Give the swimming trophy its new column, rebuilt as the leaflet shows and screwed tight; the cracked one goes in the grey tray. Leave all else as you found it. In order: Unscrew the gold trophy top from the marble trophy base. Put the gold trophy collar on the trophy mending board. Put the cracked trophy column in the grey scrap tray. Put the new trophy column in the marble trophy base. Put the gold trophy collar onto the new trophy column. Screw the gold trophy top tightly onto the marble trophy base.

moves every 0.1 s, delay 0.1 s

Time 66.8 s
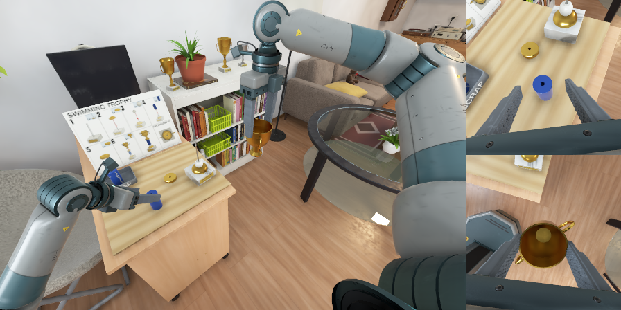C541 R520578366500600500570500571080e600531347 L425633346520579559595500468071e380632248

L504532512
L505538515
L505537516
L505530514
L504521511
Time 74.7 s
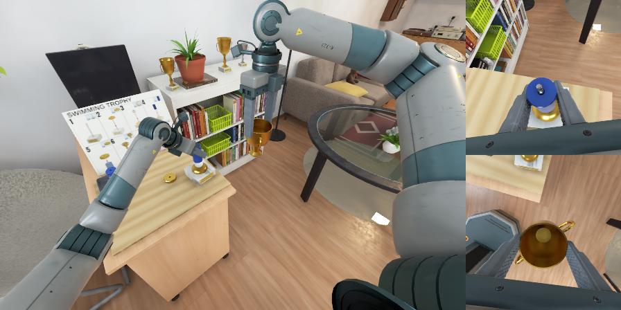C541 R520577365500600500570500571080e600531347 L466628396534578552584500446039e411614292

hold
hold
hold
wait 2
L497494495500500500528
L494488492
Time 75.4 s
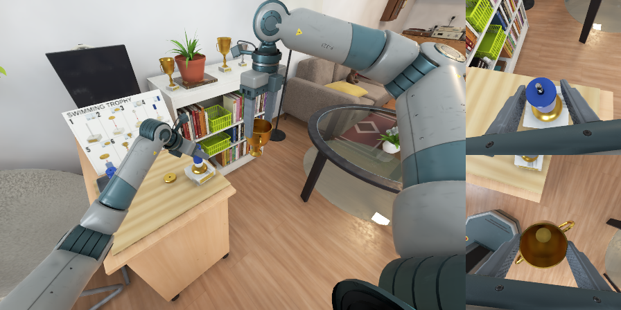C541 R520578365500600500570500571080e600531347 L466629396534578552584500446062e412614292

L489479485
L483474479500499500500
L472482475500497500500
L462497475501496499500e476512479
L454517478501494499500
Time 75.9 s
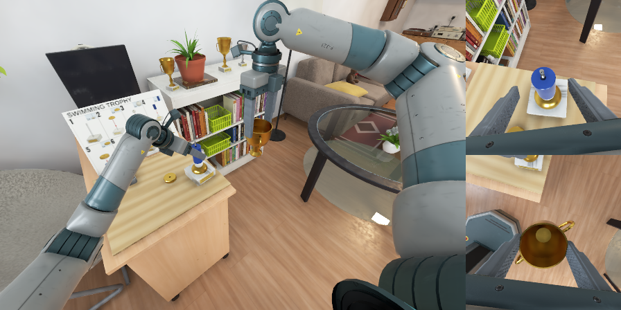C541 R520578365500600500570500571080e600531347 L460622389532578553585500448090e406614290

L451531482501493499500
L449538484502492499500
L450541485502492499500
L452539486502492499500
L457535487501492499500
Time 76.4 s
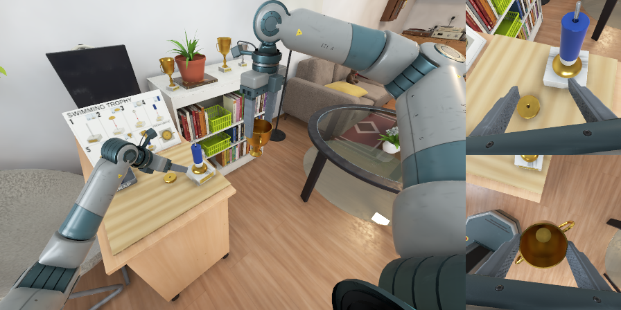C541 R520578366500600500570500571080e600531347 L440635382528577558590500456090e395623275

L467527490501494500500e491515475
L477518493501496500500
L487509496
hold
L498501498
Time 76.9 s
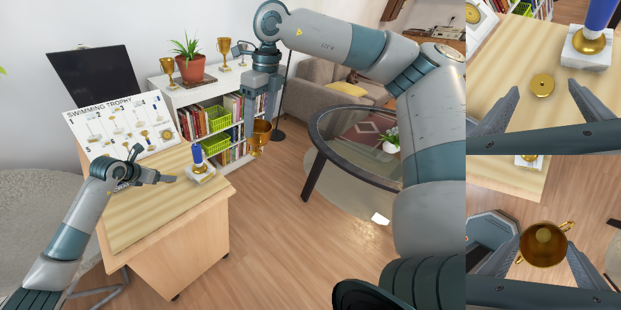C541 R520577366500600500570500571080e601531347 L429644379525576561593500463090e391629264

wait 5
L501499499
hold
hold
hold
L501503503500500500492
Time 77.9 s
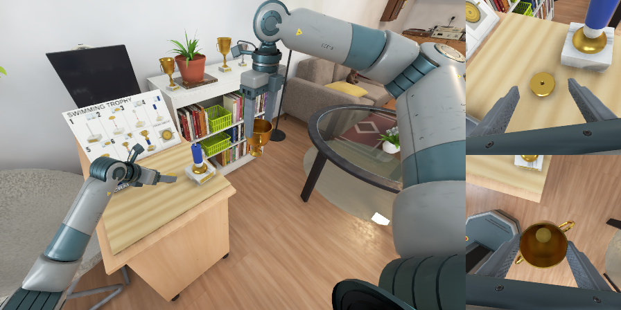C541 R520577366500600500570500571080e600531347 L429645379524576561593500463090e391629264

L502508507
L505516514
L506522518
L506522518
L505517514
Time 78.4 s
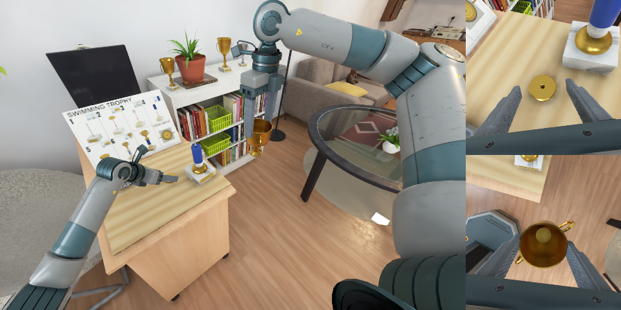C541 R520577366500600500570500571080e600531347 L430649383524576560593500463082e393630266

L503509507
L501504502
hold
hold
L500499499500500500460
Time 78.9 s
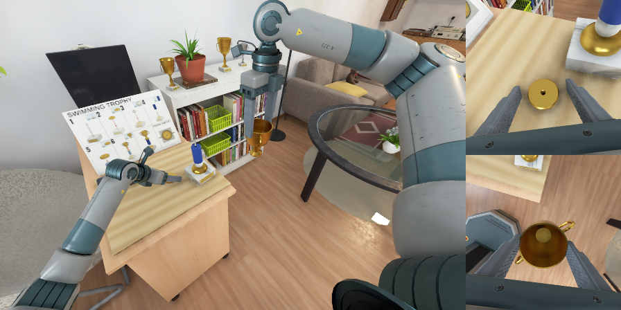C541 R520577366500600500570500571080e600531347 L431654387524576560593500463082e396630268

L500499499500500500460
L499499499500500500460
L500499499500500500490
L500499499500500500490
L500499499500500500490
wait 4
L499493499
L500485499
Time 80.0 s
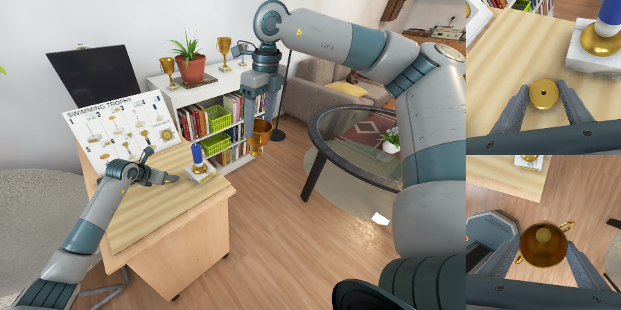C541 R520577366500600500570500571080e600531347 L431654387524576560593500463054e396630268

L501470500
L503458500
L508447501500502500500e499481521
L514441501500503500500
L522438502500505500500
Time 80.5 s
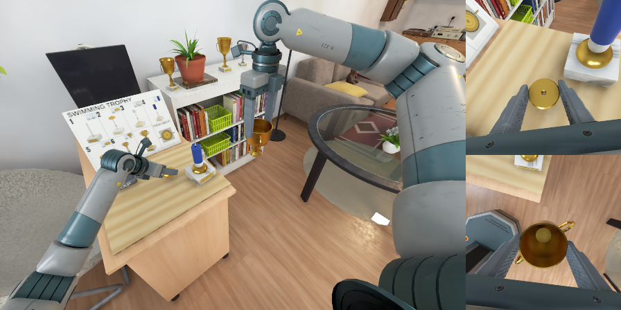C541 R520577366500600500570500571080e600531347 L432642387524576561593500463054e394626272

L528437504500505500500
L531437504500506499500
L533437504500506499500
L535439504500507500500e516465535
L538442506500507500500e521465535
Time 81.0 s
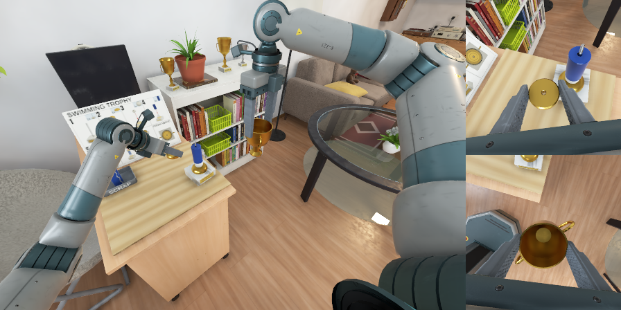C541 R520577366500600500570500571080e600531347 L442620389528576559590500457054e397614285

L545450508500507500500e527467534
L549461510500506500500e529472530
L542481508501505500500
L529500505
L514513502
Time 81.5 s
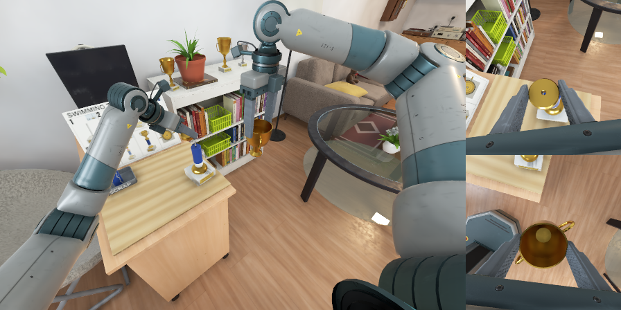C541 R520578365500600500570500571080e600531347 L459599392534576556586500449054e406601298

R498498498 L505516500
hold
L499506498
hold
hold
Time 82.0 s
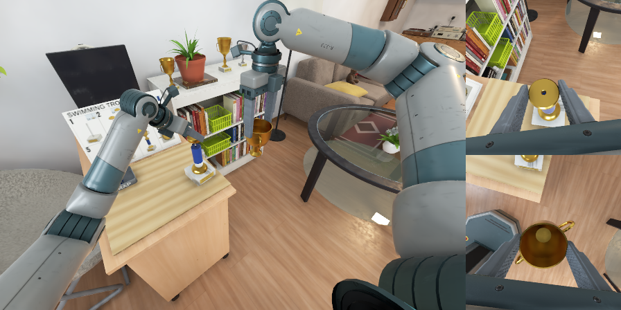C541 R520578365500600500570500571080e600531347 L465604394535575556585500447054e408604297

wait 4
L499498499
hold
hold
L499500498
L499502498
L499504497
L500505498
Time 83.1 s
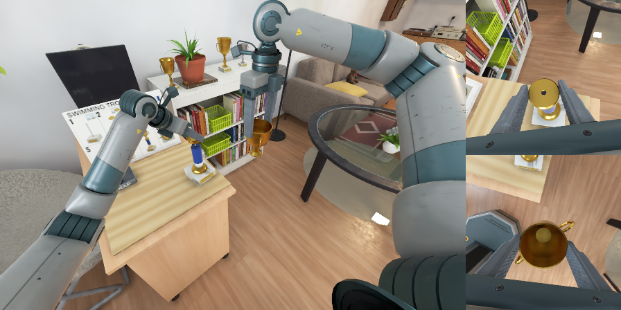C541 R520578365500600500570500571080e600531347 L464604393535575556585500447054e408604297

L500506498
L500507498
L499507498
L499507498
L500506499
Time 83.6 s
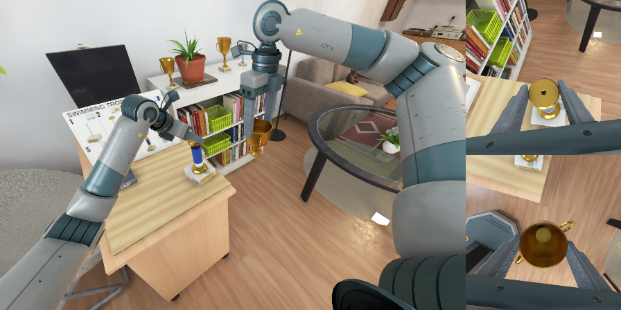C541 R520578365500600500570500571080e600531347 L464607393535575556585500447054e408606295

L500506499
L500506499
L499506498
L499506498
L499505498
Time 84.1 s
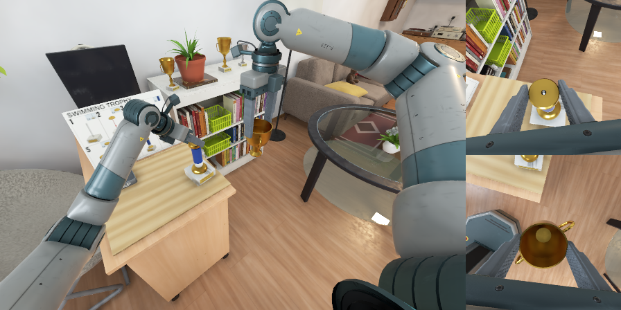C541 R520578365500600500570500571080e600531347 L464610393535575556585500447054e408608294

hold
hold
hold
hold
L500498499500501500524
hold
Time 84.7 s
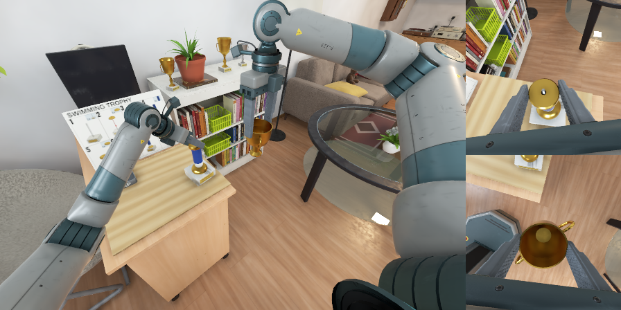C541 R520578365500600500570500571080e600531347 L464612393535575556585500447054e408609294

hold
hold
hold
hold
R493499501 L497495495500500500540
R485499505 L495490491500500500540e499500500
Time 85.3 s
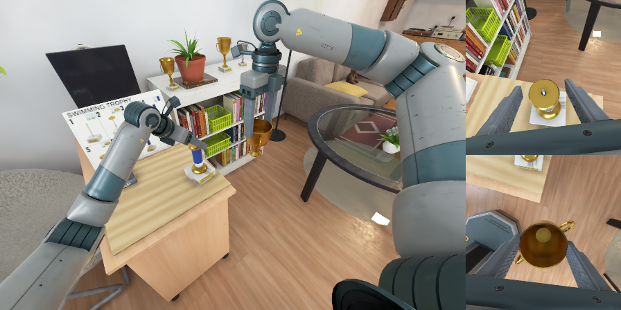C541 R520578365500600500570500571080e600531347 L464612393535576555584500446078e408608294

R470499512500498500500e470496512 L490482485500500500520
R457500518e459494515 L486479480
R445500523501497500500 L483491478501503498500
R439501526501497500500 L483511479503505497500
R435501527501496500500 L485534483504508496500
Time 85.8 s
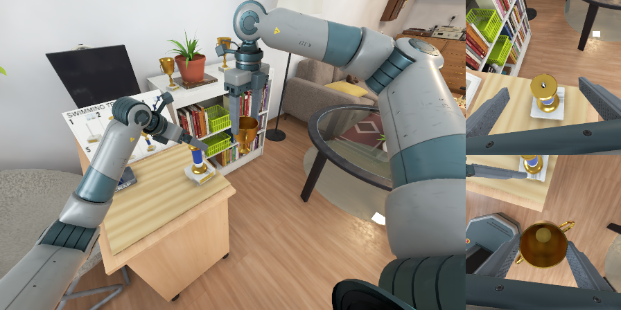C541 R510578370500600499569501572080e588529351 L461606389535575555584500446128e404608292

R434501528501496500500 L487548487505509496500
R434501528501496501500 L489557489505510496500
R435501529501496501500 L489559490506510495500e492537461
R438501528502497501500 L489556491505510495500e495532464
R442501525502497500500 L490550492505509496500
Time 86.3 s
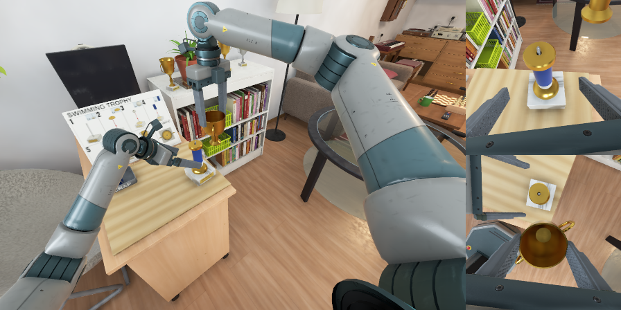C541 R482579383500600499565501576080e560528356 L456625383547570555577499436128e398622278

R455500519 L492538494504507497500
R468500513501498501500 L495526495
R483499507 L498514497502502499500
R493499503501499501500 L500505498
hold
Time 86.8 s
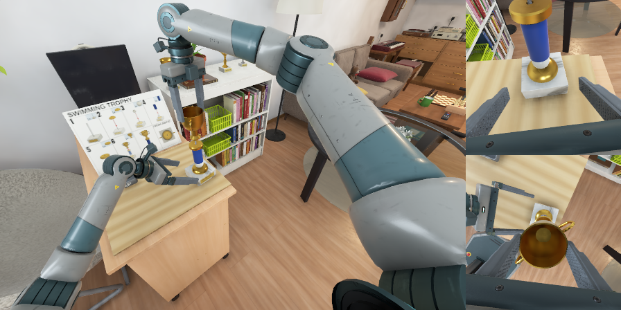C541 R464580391500600500562500578080e540528355 L453641381555564553570500429128e397630268

hold
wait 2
L501499499
R502498498 L502499499
hold
hold
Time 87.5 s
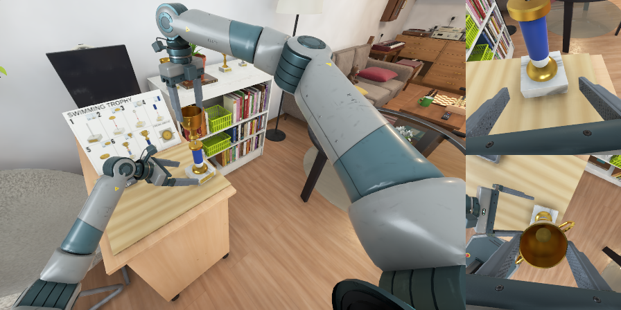C541 R464580392500600500562500579080e539528355 L453641380555564554570500429128e397630268

R501499499
hold
hold
R501501499 L504502503
R501503498 L508507506
R501506498 L514513512
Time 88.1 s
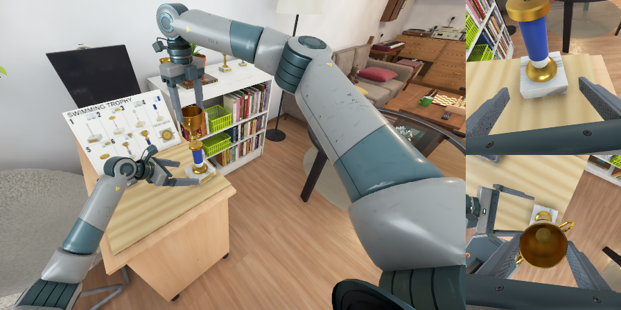C541 R464580392500600500562500579080e540529355 L453642381555564554570500429128e397630268

R501507498 L517519516
R501506499 L520522519500500500500
R501505499 L521523519
L518519516
L514514512
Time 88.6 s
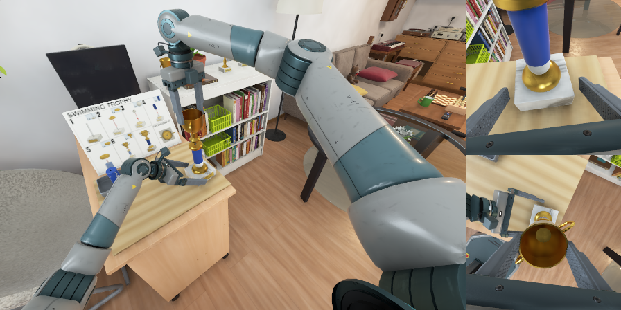C541 R464583391500600500562500579080e540530356 L461650388555564553570499428128e404631272

L508507507
L504503502
hold
L500499499500500500460
R500499499 L500499499500500500460
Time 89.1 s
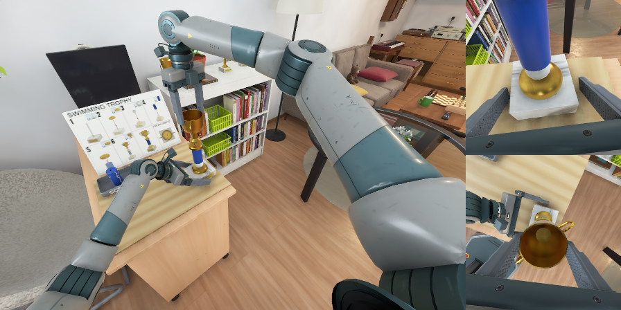C541 R464583391500600500562500579080e540530356 L464653391555564553570500428128e407631274

L500499499500500500460
L501499499500500500460
L501499499500500500490
L501499499500500500490
L501499499500500500490
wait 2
R500500498
R500502497
R500504497
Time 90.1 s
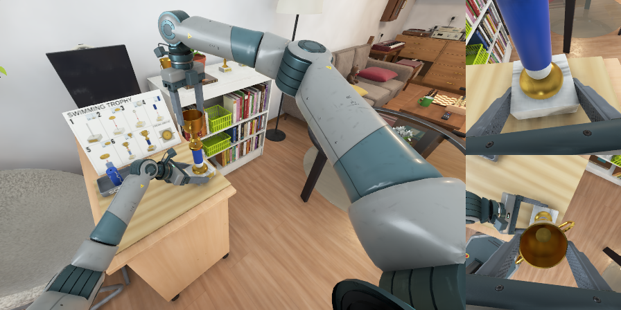C541 R464583391500600500562500579080e540530356 L463653391555564553570500428100e407631274

R501505498
R501506499
R501506499
R501506498
R501505498
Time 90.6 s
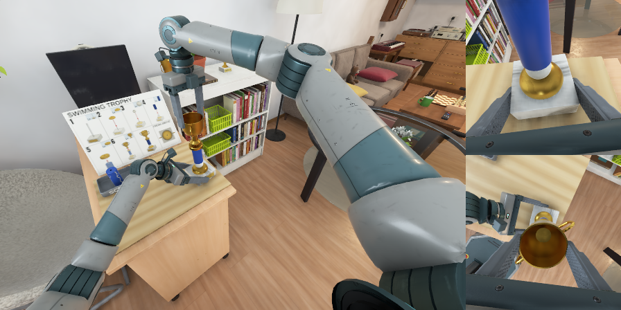C541 R464586391500600500562500579080e541532356 L463653391555564553570500428100e407631274

R500504499
R500503499
hold
R500499499 L500499499
hold
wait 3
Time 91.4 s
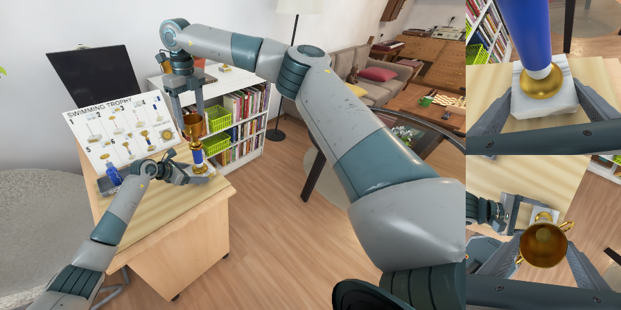C541 R464587391500600500562500579080e541533356 L463653391555564553570500429100e407631274

hold
R501500498500508500500
R501501498500518500500
R501501498500536500500
R500501498500551500500
R500501498500562500500
R500501498499567500500
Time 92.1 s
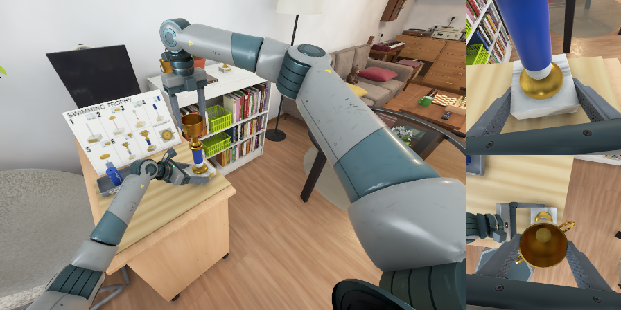C541 R464587391500600500584500555080e541532356 L463653391555564553570500428100e407631274

R500501498499568500500
R500501498499568500500
R500501498499568500500
R500501498499568500500
R500501498499568500500e497494498
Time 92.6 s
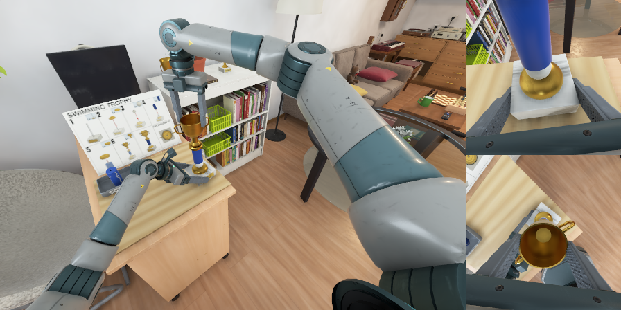C541 R464587391500600501593500463080e541531356 L463653391555564553570500428100e407631274

R500501498499568500500
R500501498499568500500
R500501498499568500500
R500501498499568500500
R499501498499568500500
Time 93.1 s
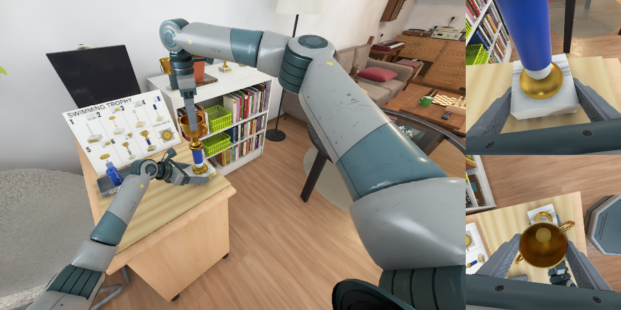C541 R464587391500600501522500402080e541528355 L463653391555564553570500429100e407631274

R499501498499568500500
R499501499499568500500
R499501499499568500500
R500501499499569500500
R500501498499569501500
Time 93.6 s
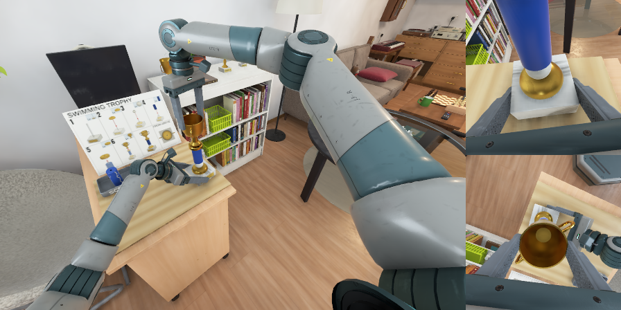C541 R464587391501600500432501426080e540526355 L463653391555564553570500429100e407631275

R500501498499568501500e498493498
R500500499499568501500
R499500499499568501500
R500500499500568501500
R500500499500568501500
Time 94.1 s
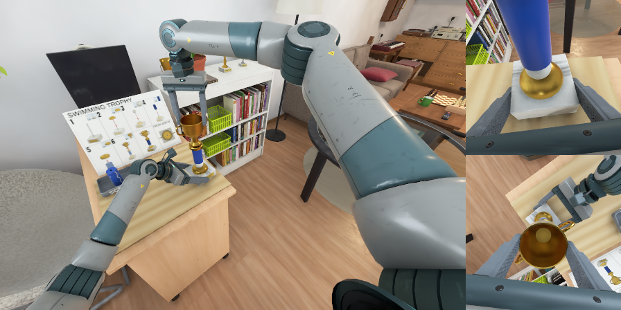C541 R464587391501600500400501505080e540522354 L463653391555564553570500428100e407631275

R500500499500568500500
R500500499500568500500
R500500499500567500500
R500500499500565500500
R500500499500554500500
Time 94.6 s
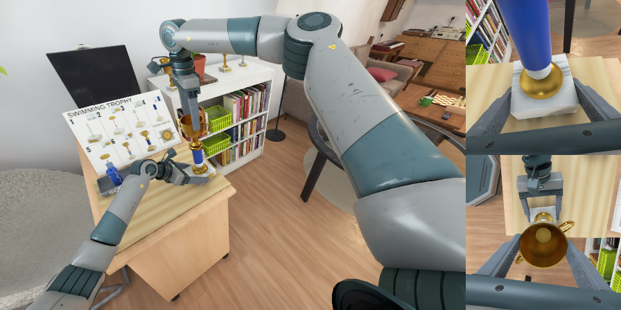C541 R464587391500600500448500586080e540519352 L463653391555564553570500428100e407631274

R500500499500540500522
R500500499500523500500
hold
hold
hold
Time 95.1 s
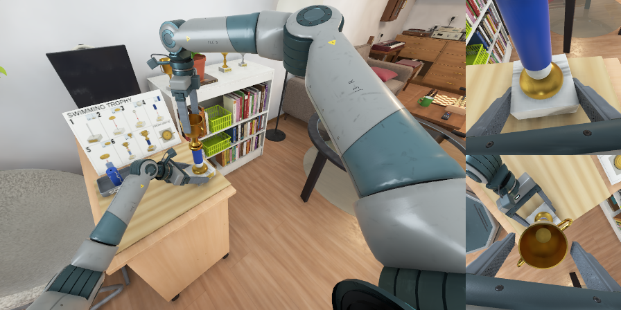C541 R464588391500600500510500599102e539517351 L463653391555564553570500428100e407631274

hold
R501490498500492500500
R501483498500483500500
R501482498500465500500
R501489498501450500500
